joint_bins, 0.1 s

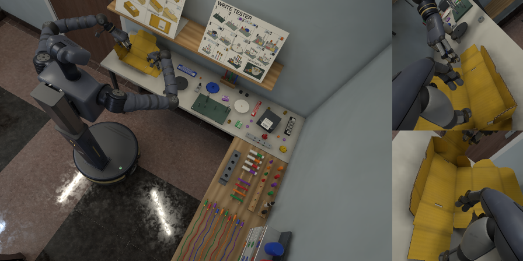R joints 56 44 -54 94 86 -66 -36, 564 -152 869, 8 4 -100, 30 95 6, 84, tips 15 -3 124, 24 96 125, 6 96 125, -10 41 66, -22 39 59. L joints 76 41 -76 93 108 -56 -48, 551 69 922, 11 -18 -98, -4 98 -18, 40, tips 15 -19 124, 24 -74 125, 6 -74 125, -10 -40 66, -21 -39 59. Torso joints 631. Base. Camera -424 -790 2324, 42 9 -90, 44 -89 12

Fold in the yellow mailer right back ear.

129 133 127 127 133 130 128 222 128 128 128 128 128 128 128 128 128 128 128 128 128 128 128 130 124 126 128 124 129 133 101 128 133 129 128 125 128 128 125 128 128 128 128 128 128 128 128 128 128 128
